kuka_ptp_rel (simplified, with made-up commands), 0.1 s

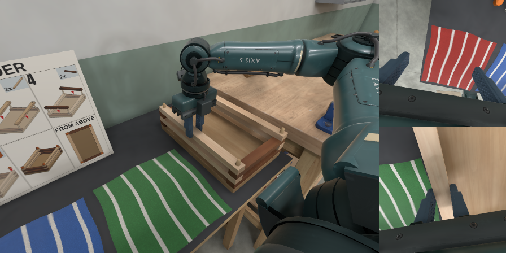R joints 113 69 -110 113 -82 88 43, 408 -322 91, 1 0 -100, -1 -100 0, 25. L joints 114 71 -92 84 96 -111 14, 437 465 211, 0 0 -100, 0 -100 0, 110. Torso joints 284. Base. Head -39 38. Camera 96 -54 425, 61 -50 -61, -63 -78 0

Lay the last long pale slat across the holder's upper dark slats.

R: GRIP(38.4)
